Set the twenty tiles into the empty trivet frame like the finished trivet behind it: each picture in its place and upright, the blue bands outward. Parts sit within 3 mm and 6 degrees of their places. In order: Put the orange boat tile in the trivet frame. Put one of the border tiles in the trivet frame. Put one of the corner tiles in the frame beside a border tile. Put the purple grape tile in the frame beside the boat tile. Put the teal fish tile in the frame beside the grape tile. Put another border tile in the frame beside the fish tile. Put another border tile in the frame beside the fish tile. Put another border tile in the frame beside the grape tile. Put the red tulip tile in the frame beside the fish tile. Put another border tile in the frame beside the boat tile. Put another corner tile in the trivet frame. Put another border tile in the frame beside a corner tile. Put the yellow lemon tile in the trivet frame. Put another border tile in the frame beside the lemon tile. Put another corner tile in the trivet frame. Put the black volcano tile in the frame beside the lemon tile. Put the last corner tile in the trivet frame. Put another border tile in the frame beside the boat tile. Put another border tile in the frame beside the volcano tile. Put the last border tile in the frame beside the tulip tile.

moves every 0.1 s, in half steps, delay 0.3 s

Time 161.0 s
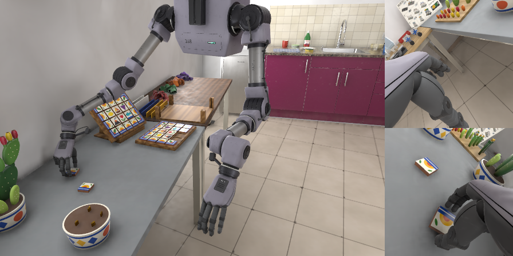C524 R356662507500600500497500400056t515511625i524582625m505582625r489540566l473538560e415572564 L508645410500600500560500580096t515512623i526395624m505394625r484394622l460398603e559592502

Rt500504499i500499499m500499499
Rt501509498i500497499m500497498r500500498l500500498
R500498500t501514497i500494499m500494498r500500497
R500484498502500500500l500500497
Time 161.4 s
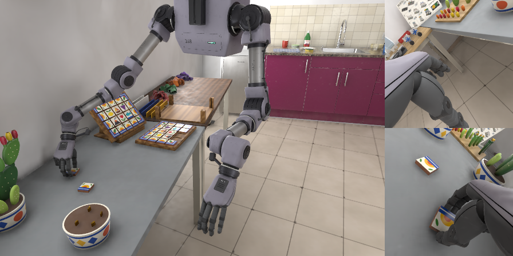C524 R356662507500600499497499400044t515516625i523576626m505575626r489540566l473538560e414570563 L508645411500600500560500580096t515512623i526395624m505394625r484394622l460398603e559592502

R500468500t501514498i499491499m500492498r500500497
R505466503m500491498r500500497l500500498
R511464508500496500500l500500498
R527454516500492500500t501515498r500500497l500500498
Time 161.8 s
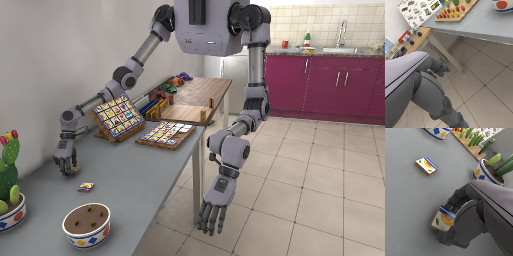C524 R356660507500600500497500400043t515518624i523576625m505576625r489540563l473538557e415572564 L508645411500600500560500580096t515512623i526395624m505394625r484394622l460398603e559592502

R547446529500486500500
R576464547500478498500r500501497l500501498
R598482558500472498500
R607494565500468498500
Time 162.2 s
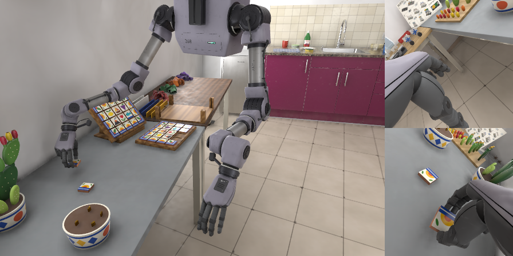C524 R361651510500600501501501400043t515517624i523575625m505575625r489540559l473538555e421580575 L508645410500600500560500580096t515512623i526395624m505394625r484394622l460398603e559592502

R607500567500468498500m500493498r500501499l500501498
R609502567500466498500
R609502567500466498500
R611502566500468498500
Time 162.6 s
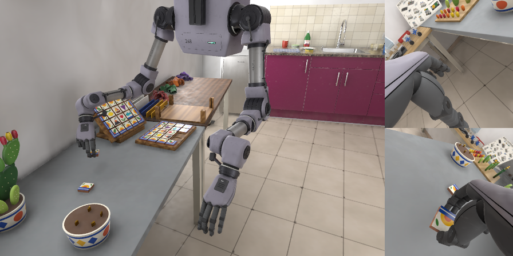C524 R382646522499600501522501403043t515517625i523575625m505575625r488541557l473539553e432587595 L508645411500600500560500580096t515512623i526395624m505394625r484394622l460398603e559592502

R609502567500468498500
R609502565500466498500
R607500565500468498500
R609502567502468498500
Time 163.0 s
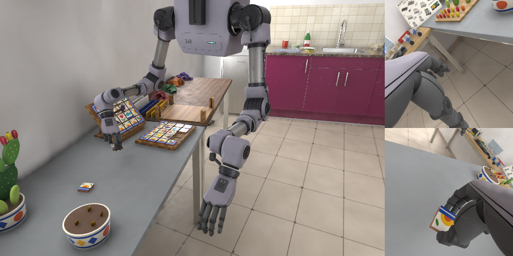C524 R406646537499600500545501411043t515517625i523575625m505575625r488542556l472539551e444588614 L508645411500600500560500580096t515512623i526395624m505394625r484394622l460398603e559592502

R607502565502468498500
R611502566500466498500
R609504567500466498500
R609504567500468498500
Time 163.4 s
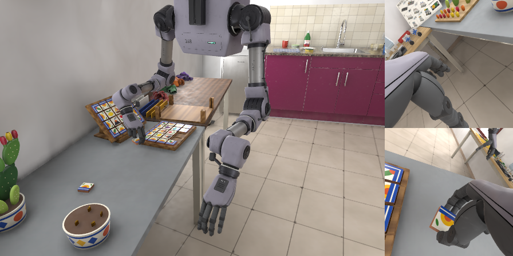C524 R429646551499600501565501424043t515517625i523575625m505575625r488542556l472539551e457586628 L508645411500600500560500580096t515512623i526395624m505394625r484394622l460398603e559592502

R606506563502468498500
R600510560502470498500
R587514552500474498500
R564514539500480500500
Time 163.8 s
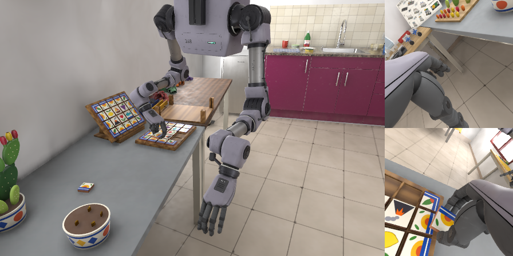C524 R453647566500600500582500443043t515517625i523575625m505575625r488542556l472539551e477582636 L508645411500600500560500580096t515512623i526395624m505394625r484394622l460398603e559592502

R542512526502488500500
R522508513502494500500
hold
hold
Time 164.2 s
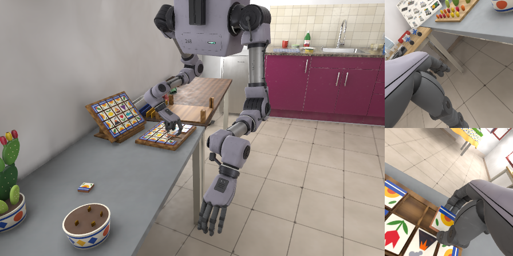C524 R470650576500600500591500458043t515517625i523575625m505575625r488542556l472539551e498576636 L508645411500600500560500580096t515512623i526395624m505394625r484394622l460398603e559592502

hold
R502518500504500512500t502512498i500494499m500495499r500501499l500501499
R506530499509500521500t501504500i500498500m500498500r500501500l500501500
R510528497506500515500t500499500i500501500m500501500r500499500l500499500
R504518499r500499501l500499501
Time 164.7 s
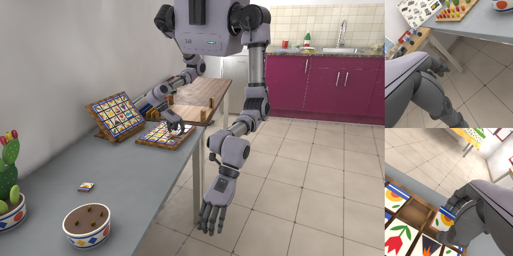C524 R471650577500600500591500459043t515517625i523575625m505575625r488542556l472539551e502575634 L508645411500600500560500580096t515512623i526395624m505394625r484394622l460398603e559592502

R496510503502500502500
Rt499500500i500501500m500501500
R502502498t500498500i500503500m500503500
Rt500494500i501507500m500506500r500499502l500500502
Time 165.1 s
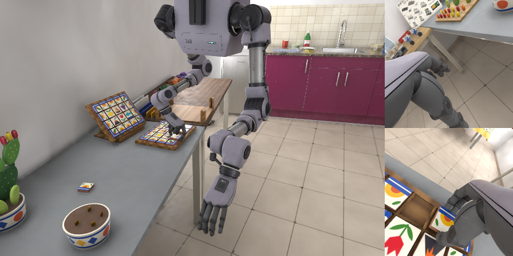C524 R472656577490599504591511459046t515515625i523576626m505576625r488542556l472539551e510574627 L508645410500600500560500580096t515512623i526395624m505394625r484394622l460398603e559592502

Rt501495500r500499505l500499504
Ri501507500m500504500r500499505l500498505
R500498500498500498500r500499506l500499505
R498486500495500491500t500501500m500502500r500499505
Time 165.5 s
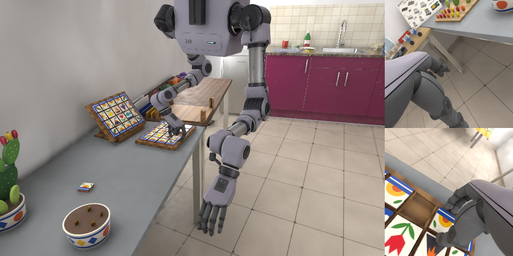C524 R472656577490599505591511460051t514513625i523578626m505579625r488542557l472539552e510575627 L508645411500600500560500580096t515512623i526395624m505394625r484394622l460398603e559592502

R494470501491500481500t500499500m500503500l500500502
R487464492492504485500t500497500i500502500m500504500
R477466479497508494500t500496500l500500501
R460474451500518498500
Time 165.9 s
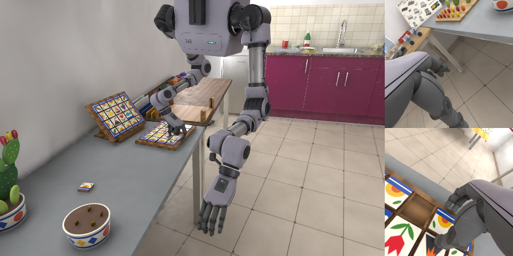C524 R472655577493600503591508459059t515510625i524585626m505583625r489540564l473538558e507575629 L508645410500600500560500580096t515512623i526395624m505394625r484394622l460398603e559592502

R439482428500526500500
R423490415500532500500
R415496406498538500500
R415498402498538500500
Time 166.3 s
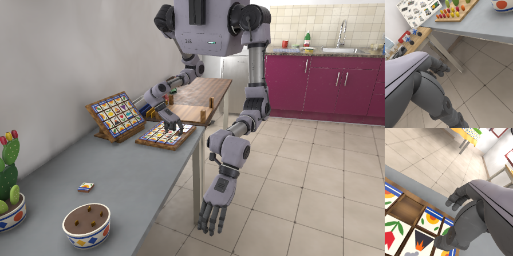C524 R467648571500600500588500453065t515507625i524587626m505587625r489540566l473538559e498577633 L508645411500600500560500580096t515512623i526395624m505394625r484394622l460398603e559592502

R413500402500538500500
R410500400500538500500
R410498400498538500500
R413498404498538502500
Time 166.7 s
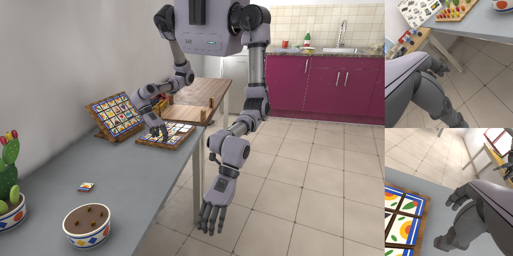C524 R449647551500600500572500431065t515507625i524587626m505587625r489540566l473538559e483587623 L508645411500600500560500580096t515512623i526395624m505394625r484394622l460398603e559592502

R413500402498540502500
R415500402498538502500
R412500400500538502500
R410500400500538502500
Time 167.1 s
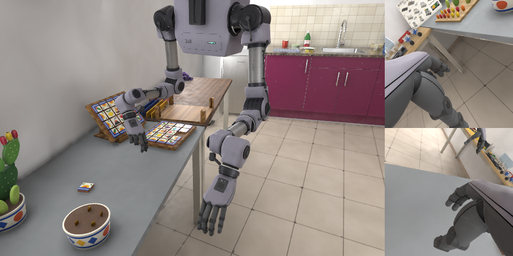C524 R429647529500600500549500413065t515507625i524587626m505587625r489540566l473538559e469593606 L508645411500600500560500580096t515512623i526395624m505394625r484394622l460398603e559592502

R413502402498538502500
R413504402498540502500
R415506402500538502500
R422514409500534502500
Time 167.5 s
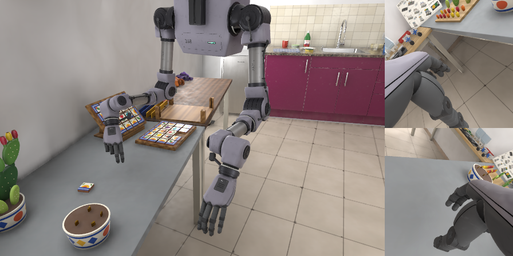C524 R410646508501600500522500402065t515507625i524587626m505587625r489540566l473538559e458594586 L508645410500600500560500580096t515512623i526395624m505394625r484394622l460398603e559592502

R432520423500530502500
R451524445500522502500
R470522464499514504500
R487516484499508504500
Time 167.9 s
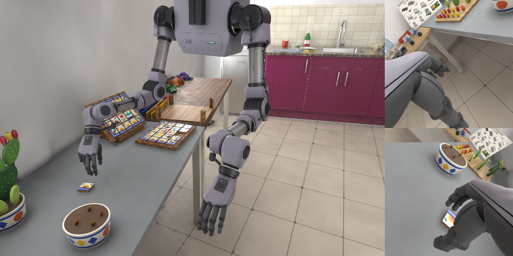C524 R391648486501600500494500400065t515507625i524587626m505587625r489540566l473538559e446588566 L508645410500600500560500580096t515512623i526395624m505394625r484394622l460398603e559592502

hold
R502502502
hold
R500506500t500501500i500499500m500498500
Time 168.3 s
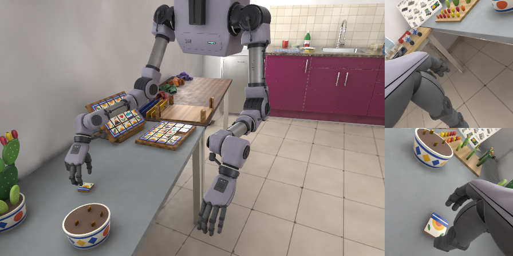C524 R383652477500600500481500402065t515507625i524587626m505587625r489540566l473538559e441582556 L508645411500600500560500580096t515512623i526395624m505394625r484394622l460398603e559592502

R498532500502500500500m500499500
R496556501t500506500i500497500m500497500r500501499l500500499
R496546503t500502500r500501500l500499500
R498526502t500505500i500495500m500495500
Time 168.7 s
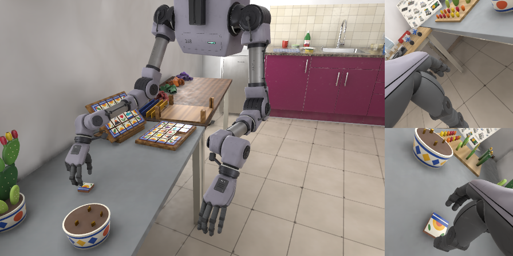C524 R383652478499600500481499402065t515507625i524587626m505587625r489540566l473538559e441582556 L508645411500600500560500580096t515512623i526395624m505394625r484394622l460398603e559592502

R500516502t500506500i499493500m500492500r500500501l500500501
R500508500t500509500i499490500m500490500
Rt500510500i499489500m500489500
Rt500510500i500495500m500495500
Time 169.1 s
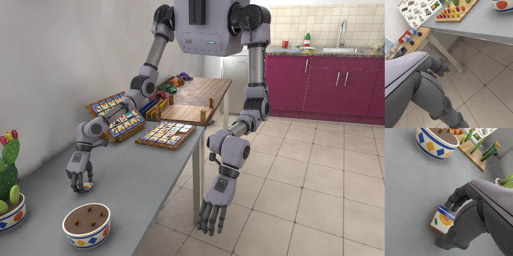C524 R382662478500600500481500402058t515510625i524584626m505583625r489541565l473537559e437579552 L508645411500600500560500580096t515512623i526395624m505394625r484394622l460398603e559592502

Rt500502499i500499499m500499499
Rt501508498i500498499m500498498r500500498l500500498
R502498500t501513498i500494499m500494498r500500497
R500484498t501514498i499493499l500500497
